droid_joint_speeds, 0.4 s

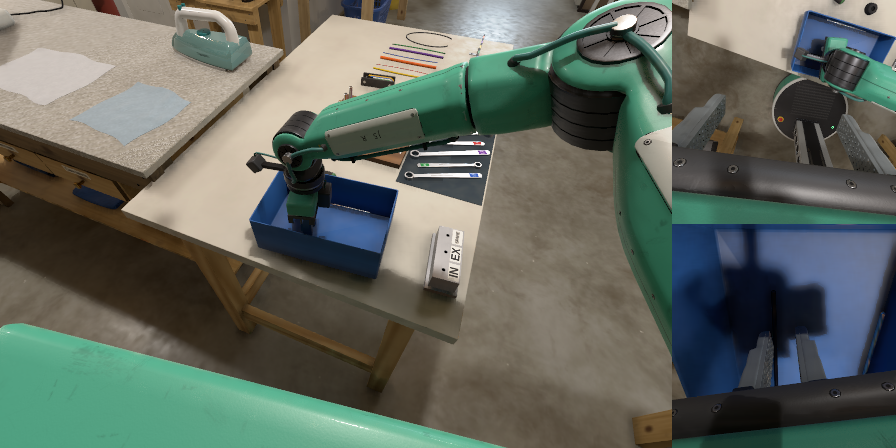R joints 103 -10 -120 81 -68 62 -15, 512 163 832, -4 0 -100, 99 11 -4, 22. L joints 137 49 -104 96 123 -109 49, 510 291 1255, 0 0 -100, 0 -100 0, 110. Torso joints 575. Camera 128 20 1359, 60 14 -79, 22 -97 0

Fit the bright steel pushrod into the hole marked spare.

[-0.10, 0.15, 0.11, -0.06, -0.21, 0.14, -1.50, 0.80, 0.00, 0.00, 0.00, 0.00, 0.00, 0.00, 0.00, 0.00, 0.000]
